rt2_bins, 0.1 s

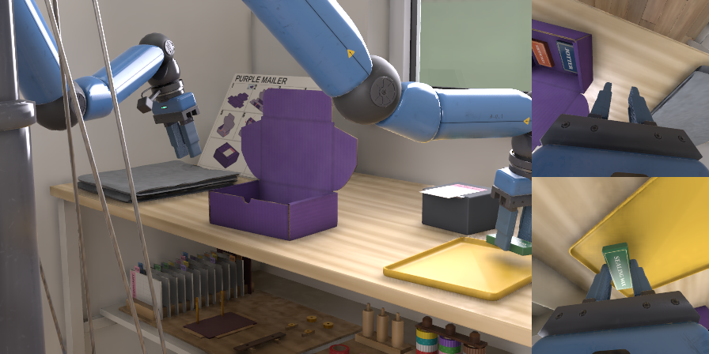R 559 -506 812, 14 18 -97, -79 61 0, 35. L 623 203 907, 20 -18 -96, 21 97 -14, 32. Base. Camera -773 -809 1166, 85 50 -18, 50 -86 -1

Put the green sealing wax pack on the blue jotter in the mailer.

0 127 141 142 128 128 121 166 128 128 128 128 128 128 169 128 128 128
